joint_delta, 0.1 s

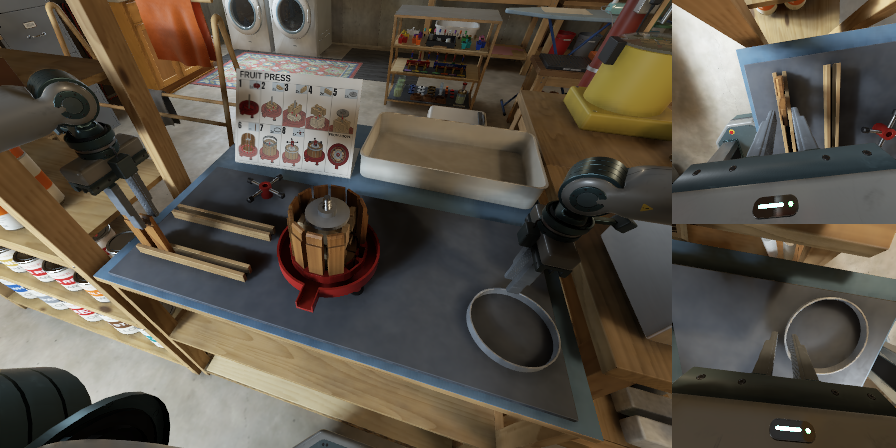R joints 101 45 -114 112 -89 72 -24, 559 -245 60, 1 0 -100, -100 1 -1, 24. L joints 111 88 -106 113 92 -94 -65, 437 554 143, 0 0 -100, 100 -1 0, 29. Torso joints 657. Base. Head 17 46. Camera 132 24 583, 66 20 -72, 29 -96 0

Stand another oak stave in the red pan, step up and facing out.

L500500500500500500500472 B500500500
